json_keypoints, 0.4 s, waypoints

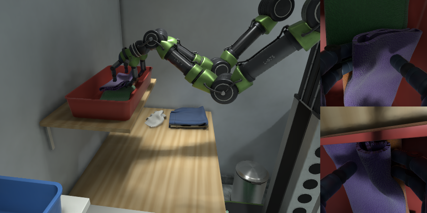R 768 -104 480, 37 0 -93, -92 11 -37, 43, tips 0 -30 145, 12 30 146, -12 30 147. L 769 70 492, 38 0 -93, 93 3 38, 42, tips 0 30 145, 12 -29 146, -12 -29 146. Base. Camera 469 963 806, 13 -89 -43, -99 -14 0
{"right": {"points": [722.9, -103.7, 591.4, 796.5, -107.7, 491.6, 738.8, -100.6, 468.4], "thumb": [0.0, -30.1, 145.3], "index": [11.5, 29.6, 146.5], "middle": [-11.5, 29.5, 146.6]}, "left": {"points": [724.1, 69.8, 603.7, 798.1, 71.2, 504.2, 740.2, 69.5, 480.8], "thumb": [0.0, 30.1, 145.5], "index": [11.5, -29.4, 146.4], "middle": [-11.5, -29.4, 146.4]}, "base": [0.0, 0.0, 0.000]}

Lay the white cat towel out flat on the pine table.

{"right": {"points": [724.4, -104.0, 600.4, 771.3, -107.4, 485.6, 710.0, -100.3, 477.3], "thumb": [0.0, -30.8, 145.3], "index": [11.5, 29.8, 146.7], "middle": [-11.5, 29.1, 146.5]}, "left": {"points": [726.4, 69.8, 612.5, 773.7, 71.6, 497.9, 712.0, 70.0, 489.4], "thumb": [0.0, 29.9, 145.5], "index": [11.5, -29.4, 146.5], "middle": [-11.5, -29.2, 146.4]}, "base": [-0.1, 0.0, 0.000]}
